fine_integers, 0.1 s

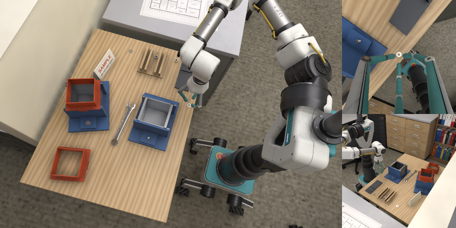R 379 -140 52, 0 0 -100, -99 -17 0, 26, tips 0 -19 199, 17 9 200, -17 10 200. Base. Camera 421 319 987, 2 -37 -93, -95 -31 10
37912,-14033,5219,24006,-20222,-27,2598,0,-1938,19942,1707,941,19989,-1660,986,19984,0,0,0

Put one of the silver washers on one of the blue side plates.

37810,-14027,1811,24026,-20235,-19,2600,0,-1918,19957,1745,965,19953,-1647,988,19989,-3,-14,0
